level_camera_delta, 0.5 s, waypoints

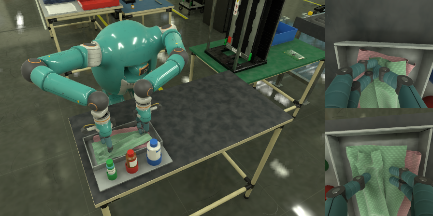R -219 758 636, 0 100 0, -44 0 90, 36, tips 0 -25 145, 12 28 146, -12 28 146. L -76 764 723, -4 100 0, 44 2 -90, 0, tips 0 -3 143, 12 -10 144, -12 -1 146. Base. Camera 798, 1 66 76, 100 -1 0

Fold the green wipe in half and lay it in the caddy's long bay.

R500507500499500499499t500500501i500496501m500496500 L500500500500500500501t500490494i500504499m500512495 B500500500
